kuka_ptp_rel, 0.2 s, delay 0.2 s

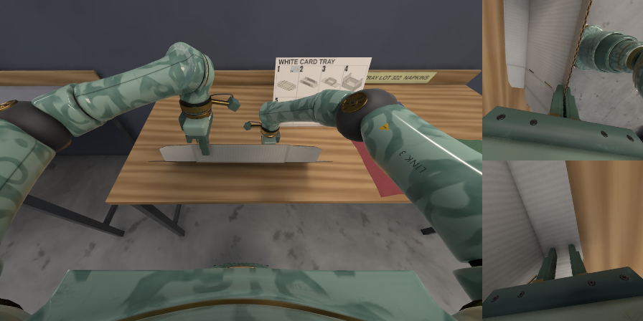R joints 93 0 -141 46 146 -62 -38, 582 -104 15, 0 1 -100, 100 -2 0, 24. L joints 85 28 -77 103 135 -129 30, 428 102 215, -12 1 -99, -99 1 12, 2. Torso joints 345. Base. Head 0 54. Camera 134 1 571, 58 0 -81, 0 -100 0

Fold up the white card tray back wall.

R: PTP_REL {A1 1.26, A2 2.35, A3 4.97, A4 2.92, A5 -4.51, A6 -2.90, A7 3.51}
R: GRIP(33.6)
L: PTP_REL {A1 -0.48, A2 0.26, A3 -0.11, A4 0.67, A5 -0.30, A6 0.28, A7 0.29}
L: GRIP(0.0)
